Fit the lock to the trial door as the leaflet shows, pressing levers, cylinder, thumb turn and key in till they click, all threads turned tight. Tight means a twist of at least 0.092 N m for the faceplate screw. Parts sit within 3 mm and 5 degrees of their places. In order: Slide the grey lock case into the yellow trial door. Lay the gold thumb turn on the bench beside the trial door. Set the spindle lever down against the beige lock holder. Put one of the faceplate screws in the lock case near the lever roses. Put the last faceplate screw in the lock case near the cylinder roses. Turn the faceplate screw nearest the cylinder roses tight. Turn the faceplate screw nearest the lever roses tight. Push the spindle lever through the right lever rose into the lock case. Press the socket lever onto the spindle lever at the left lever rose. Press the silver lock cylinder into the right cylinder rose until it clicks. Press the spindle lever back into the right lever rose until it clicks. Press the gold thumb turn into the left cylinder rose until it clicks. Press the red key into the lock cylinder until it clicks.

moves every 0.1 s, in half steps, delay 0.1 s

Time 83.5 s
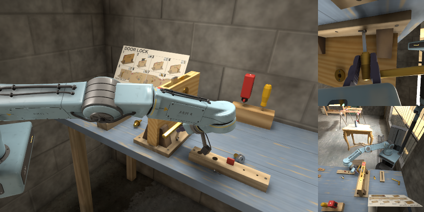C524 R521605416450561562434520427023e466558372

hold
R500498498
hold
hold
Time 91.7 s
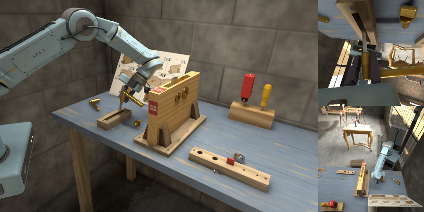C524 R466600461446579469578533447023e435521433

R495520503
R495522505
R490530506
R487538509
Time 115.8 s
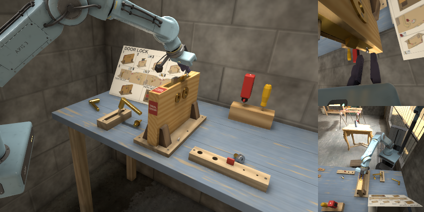C524 R527559465546579541433500575018e437501400

hold
hold
R506494458493490502500
R512492417486480507500
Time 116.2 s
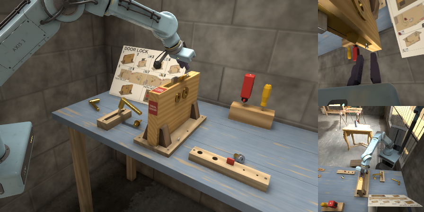C524 R527559465544580541432500574018e437501398

R510498391485476509500
R501512397488476507500
R496528400492478506500
R491544403495478505500
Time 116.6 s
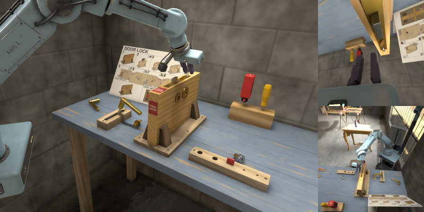C524 R528560442533586539421503561018e439501383

R488562417497478505500
R485576428497478503500
R485588445500480502500
R485596459501482502500
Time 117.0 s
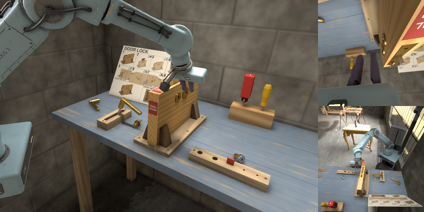C524 R526572427525588541413502549018e441503373

R488602472501486502500
R490604483502488500500
R487604493502488499500
R490596498502488499500
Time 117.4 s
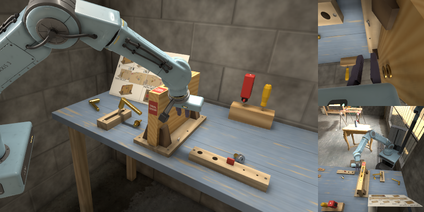C524 R522597420518587546407500537018e449515363

R494560501
hold
hold
hold
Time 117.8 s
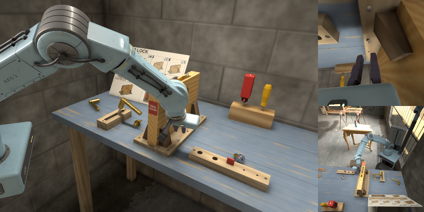C524 R521608420517587547406500533018e452519361

R501520502502500500500
R501538506
R502546509
R502542509
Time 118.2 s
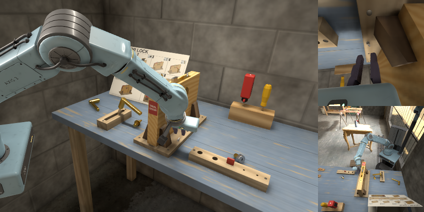C524 R521613421517586548406500533018e454524361

R502534507
R502526507
R503512505
hold
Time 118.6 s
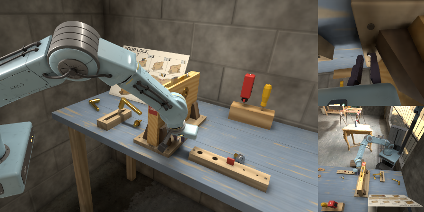C524 R522619422517586548406500533018e456527362

hold
R500500498500500500482
hold
hold
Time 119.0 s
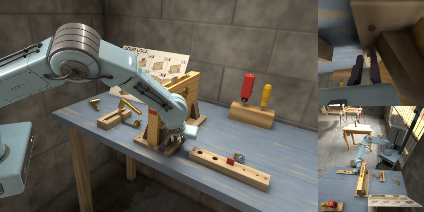C524 R522620422517586548406500533017e456528362

hold
hold
hold
hold
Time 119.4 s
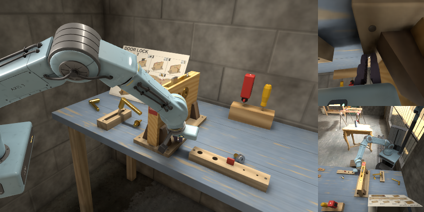C524 R522620422517586548406500533008e456528362

hold
R500462500
R500430500
R498444500
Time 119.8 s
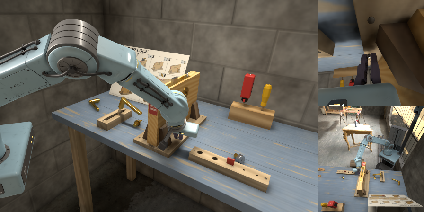C524 R522612422517586548406500533008e454523362

R500482500
hold
hold
R502456500
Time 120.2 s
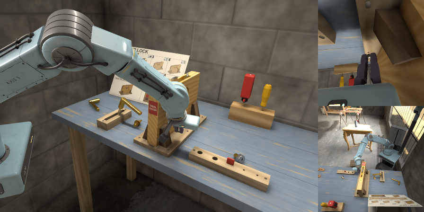C524 R522610422517586548406500533008e453522362

R502410499
R499388498
R498394500
R500396502
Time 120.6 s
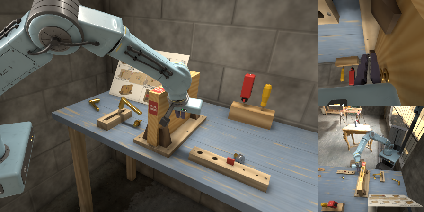C524 R522589422517586548406500533008e446511363

R498396501500498500500
R493410504494492499500
R488426507486486497500
R483440510481480495500
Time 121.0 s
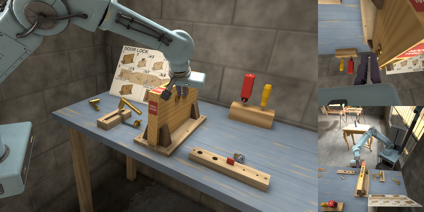C524 R521571422516587546405502530008e441504365

R481448510477476494500
R484456508475474494500
R484458508475476494500
R484460506475476492500
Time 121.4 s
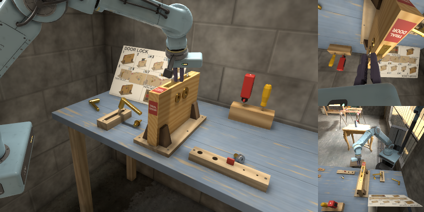C524 R517558424513594531401511509008e437498374

R484462504473474491500
R487466503473474491500
R489470503473476491500
R489470503473478491500
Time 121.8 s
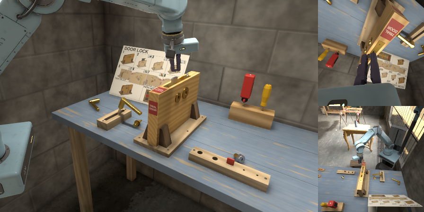C524 R514551425514598516402516490008e434495379

R488472505475478492500
R489474503475476492500
R491476502474476489500
R493478502474478489500
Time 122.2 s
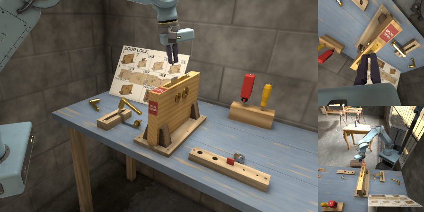C524 R512545426519598500407519469008e431493385

R493482502474480489500
R495484503474478489500
R495484505472478487500
R497488503472480487500
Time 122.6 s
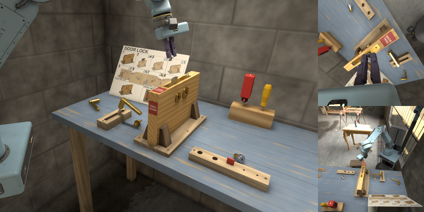C524 R510541427529595485415518451008e427490390

R497490503472480487500
R499492506474480487500
R499494506474480487500
R499498506473480485500
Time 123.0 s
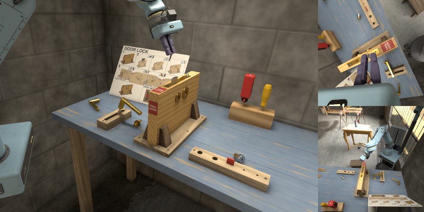C524 R510539428542586470427513433008e422488395

R500500508473482485500
R500504508475482484500
R501508506475482484500
R499510506473482483500
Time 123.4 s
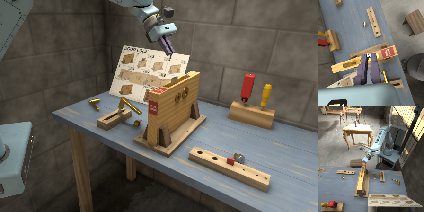C524 R510540429555575462436508423008e419486398

R500518510475484484500
R498546508482490487500
R499576506491494494500e518516511
R499596504e531524510
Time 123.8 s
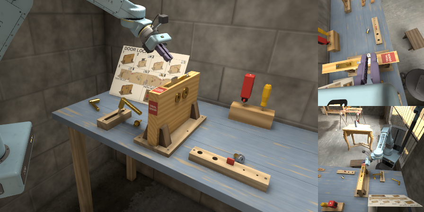C524 R510547431566562457445501417008e417486401

R500594500e532526512
R500560500e520516509
R498522500500500500500e507506504
hold
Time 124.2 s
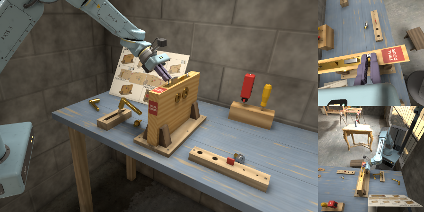C524 R510563431566562458446501416007e423491403

R500500500
hold
R500506502498500500500
R501512506
R501516504
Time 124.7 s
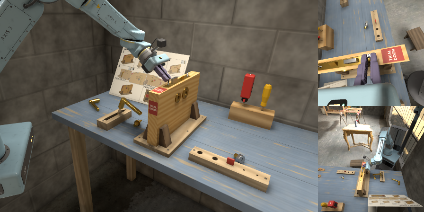C524 R509564431567561457446501416008e424492404

R500514500
hold
R500510500
hold
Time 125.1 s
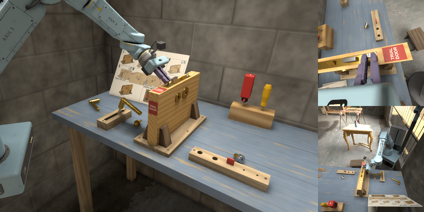C524 R510565432567560457446501416008e424492405

hold
R500502500
R500496500
R498496500
R498496501
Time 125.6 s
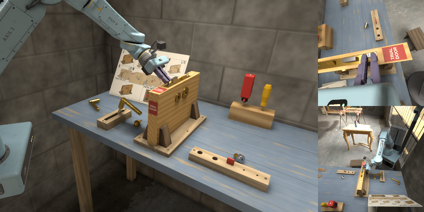C524 R510565432567561457446500416007e424492405

R498506501
R500512500
R500510500
R500510500500500502500
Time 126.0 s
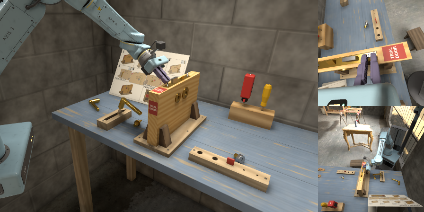C524 R509565432567561457446501416008e424492405

hold
hold
R500502498
R500496498
R503496497
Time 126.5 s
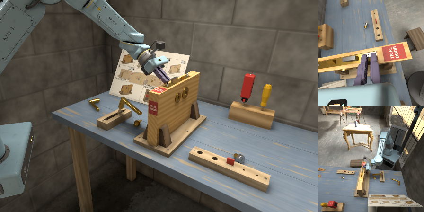C524 R509565432567561457446500416008e424492405

R505498497
R505506497
R502512499
hold
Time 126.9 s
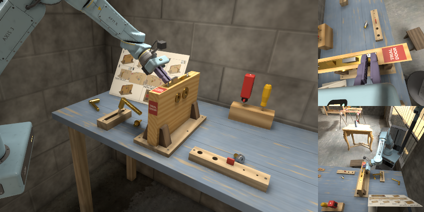C524 R510565432566561457446500416008e424492404

hold
R502502500
R500496500
R498496500
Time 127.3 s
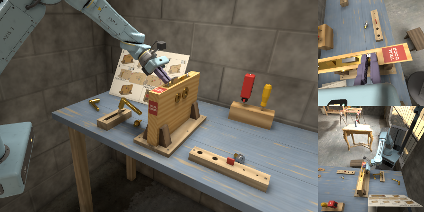C524 R510565432566561457446500416007e424492405

R494498499
R496506501
R498512501
R500510500
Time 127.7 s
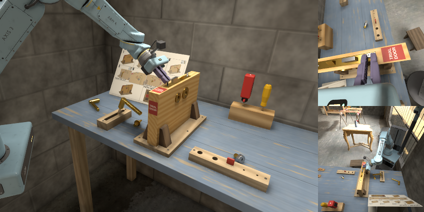C524 R509565432566561457446500416008e424492404

hold
hold
R500502500
R500496500
R501496502
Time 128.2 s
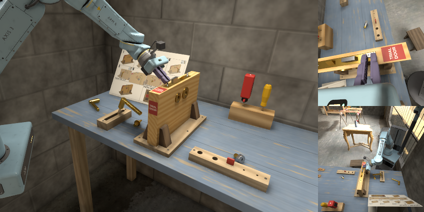C524 R509565432567561457446500416008e424492405

R503498505
R503506505
R501512502
hold
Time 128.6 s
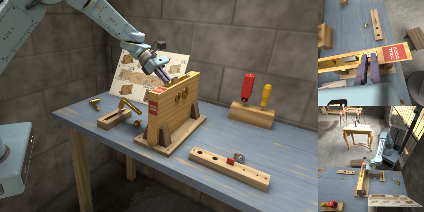C524 R509565432566561457445500416007e424492405

hold
R500502502
R500496500
R500496498
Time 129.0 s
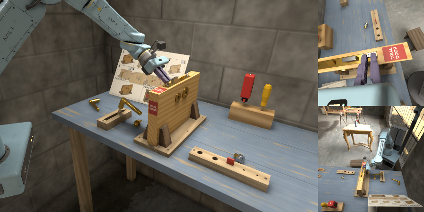C524 R509565432566561457445500416007e424492405

R501496494
R499506494
R499512498
R500510500
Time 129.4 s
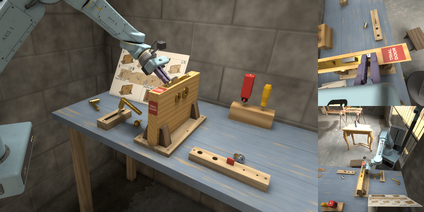C524 R509565431567561457446500416007e424492405

hold
hold
R500502500
R502506500
hold
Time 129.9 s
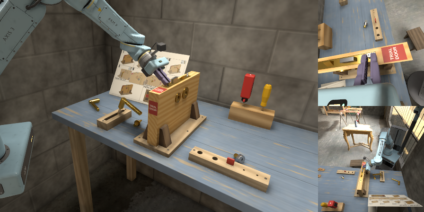C524 R509566431566561457446500416007e424492405

hold
hold
R500500498500500500510
hold
hold
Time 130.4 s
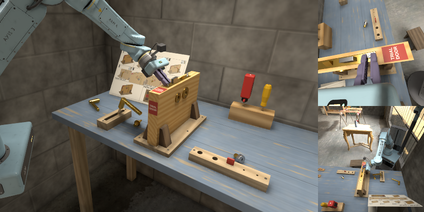C524 R510567431566561457446500416008e424492405

hold
hold
R498500500
R489486501
R474460506
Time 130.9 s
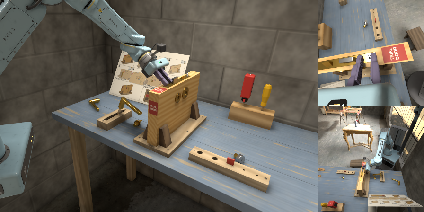C524 R509567431566561457446500416018e424492405

R471456509e474478489
R486476507
hold
hold
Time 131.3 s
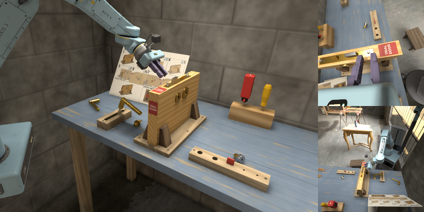C524 R505560432566561457446500416018e420489403

hold
R500496500
R500486500e500484500
R500470500e502468500
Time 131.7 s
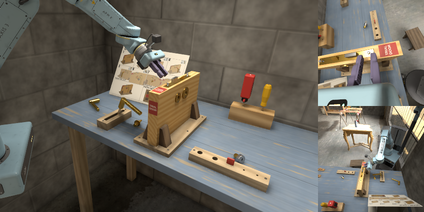C524 R505560433566561457446500416018e420489403

R500456500e500456500
R500448500e496454499
R500448500e496456499
R500458500e500460500
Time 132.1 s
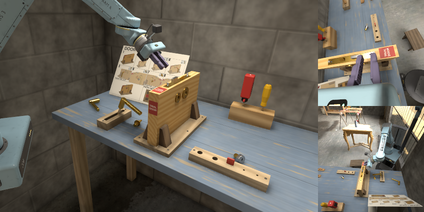C524 R505549433566561457446500416018e419478403

R500462500e500460500
R500460500e500460500
R498462500e500460500
R500464500e502460500
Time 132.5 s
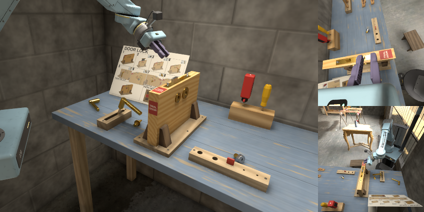C524 R505540433566561457446500416018e419469403

R500474500e506466501
hold
hold
hold
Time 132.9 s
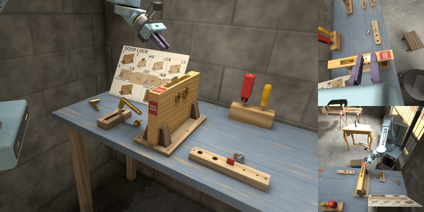C524 R505536433566561457446500416018e420465403

hold
hold
R502514499507500512500
R505530497515500524500
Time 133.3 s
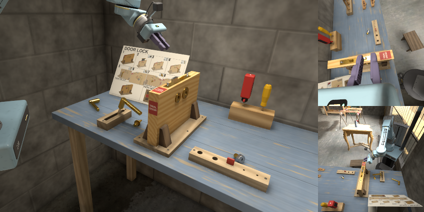C524 R505537433564564458446500416018e421465403

R507536496518500529500
R506534499520500530500
R504532499520500530500
R507532498520500530500
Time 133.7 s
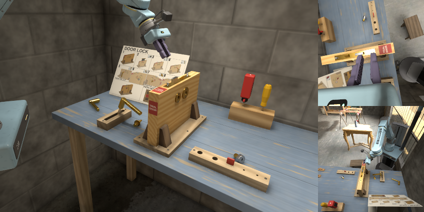C524 R506545432548582468445500416018e427468397

R507532498520500528500
R505532497520500528500
R504532499518500529500
R504532499520500530500
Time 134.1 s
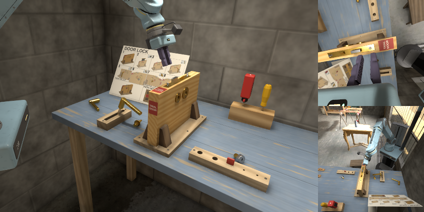C524 R508552431529594481445500416018e435473391

R504532499520500530500
R505530497518500529500
R504532499518500529500
R504528499518500527500
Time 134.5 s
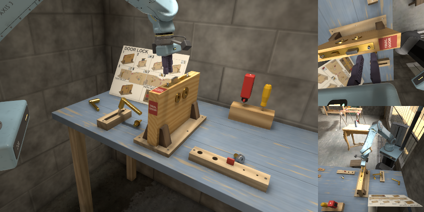C524 R508559431508600495446500416018e443482386

R502516499512500517500
hold
hold
hold
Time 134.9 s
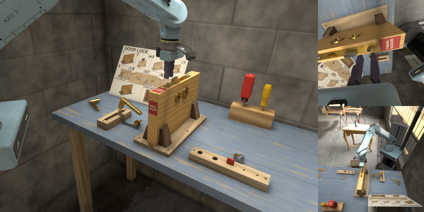C524 R509561431500600500446500416018e446485384

R500516498
R500530498
R500530498
R500520500
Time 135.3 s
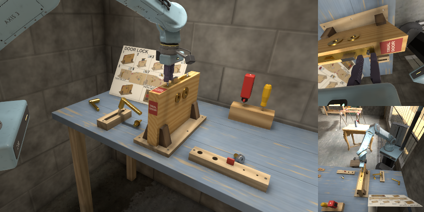C524 R509566431500600500446500416018e447487384

R501510502
R503504505
hold
hold
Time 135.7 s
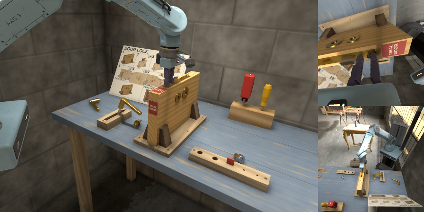C524 R509567431500600500446500416018e448487384

R501500502500500500482
hold
hold
hold
hold
